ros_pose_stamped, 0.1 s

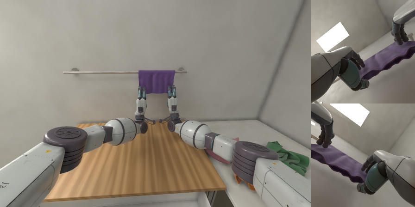R 1035 -152 480, 86 1 51, -51 1 86, 50, tips 21 23 153, 30 93 155, 6 93 155. L 1032 45 476, 86 0 51, 51 1 -86, 50, tips 21 -23 153, 30 -93 155, 6 -93 155. Base. Head -3 22. Camera 246 -5 704, 93 -5 -38, -5 -100 0
right_pose: {position: {x: 1.0347, y: -0.1515, z: 0.4800}, orientation: {x: 0.345, y: 0.356, z: 0.614, w: 0.614}}
right_gripper: {position: 0.0501}
right_thumb: {thumb_x: 0.0215, thumb_y: 0.0228, thumb_z: 0.1531}
right_index: {index_x: 0.0296, index_y: 0.0933, index_z: 0.1547}
right_middle: {middle_x: 0.0057, middle_y: 0.0934, middle_z: 0.1547}
left_pose: {position: {x: 1.0316, y: 0.0454, z: 0.4758}, orientation: {x: -0.349, y: 0.350, z: -0.613, w: 0.617}}
left_gripper: {position: 0.0496}
left_thumb: {thumb_x: 0.0211, thumb_y: -0.0232, thumb_z: 0.1534}
left_index: {index_x: 0.0296, index_y: -0.0934, index_z: 0.1550}
left_middle: {middle_x: 0.0061, middle_y: -0.0930, middle_z: 0.1551}
base: {forward: 0.0000, left: 0.0000, turn_left: 0.000}
head: {pan: -0.054, tilt: 0.385}

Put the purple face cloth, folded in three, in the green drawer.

right_pose: {position: {x: 1.0347, y: -0.1516, z: 0.4861}, orientation: {x: 0.345, y: 0.356, z: 0.614, w: 0.614}}
right_gripper: {position: 0.0504}
right_thumb: {thumb_x: 0.0217, thumb_y: 0.0232, thumb_z: 0.1531}
right_middle: {middle_x: 0.0058, middle_y: 0.0935, middle_z: 0.1546}
left_pose: {position: {x: 1.0311, y: 0.0458, z: 0.4807}, orientation: {x: -0.349, y: 0.350, z: -0.612, w: 0.617}}
left_thumb: {thumb_x: 0.0213, thumb_y: -0.0229, thumb_z: 0.1534}
left_index: {index_x: 0.0296, index_y: -0.0935, index_z: 0.1550}
left_middle: {middle_x: 0.0061, middle_y: -0.0926, middle_z: 0.1551}
base: {forward: 0.0001, left: 0.0000, turn_left: 0.000}
